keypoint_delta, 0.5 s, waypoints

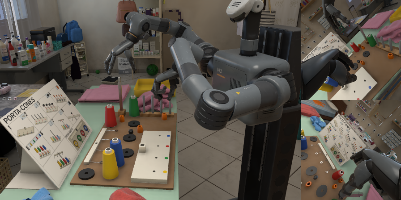R -140 332 1203, 0 100 0, -95 0 -32, 96, tips 17 -13 122, 29 106 123, 6 107 125, -18 107 121. L 48 417 1070, -3 100 1, 95 3 -32, 21, tips 16 -28 124, 25 -66 124, 6 -65 124, -13 -40 67. Camera 623, -1 37 93, 100 3 0

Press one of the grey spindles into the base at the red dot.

R500500500500500500500500500 L496536692487501487510498534t500500500i500500500m500500500r500500500
